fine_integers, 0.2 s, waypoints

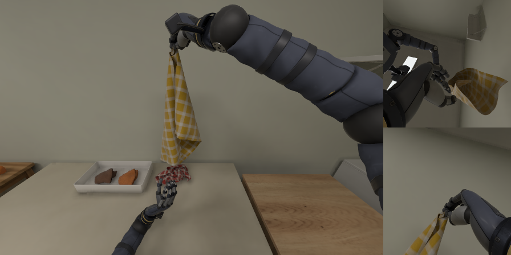R 626 55 1568, 74 45 -50, 42 26 87, 0, tips 13 52 120, 20 56 125, 4 58 126, -13 51 122, -27 53 110. L 546 109 1054, 64 -9 77, 45 85 -27, 52, tips 15 -13 125, 21 -81 126, 4 -80 126, -13 -81 122, -28 -83 110. Base. Head 0 25. Camera 142 0 1509, 91 0 -42, 0 -100 0
62626,5528,156807,11603,20532,11906,0,1294,5159,11973,2049,5572,12508,367,5767,12567,-1251,5074,12153,-2748,5329,10962,54605,10895,105370,-1053,7001,-5554,5225,1504,-1327,12488,2131,-8055,12550,366,-8049,12576,-1303,-8095,12158,-2799,-8275,10965,0,0,0,-12,4379

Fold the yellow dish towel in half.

62653,5732,156891,11596,20529,11910,0,1992,7588,10439,1960,3561,11479,446,4558,11992,-1252,5068,12153,-2754,5323,10962,55551,10293,105609,-656,6480,-4910,5276,1512,-1294,12487,2128,-8080,12551,371,-7982,12576,-1300,-8120,12160,-2796,-8350,10965,-7,0,1,-12,4391
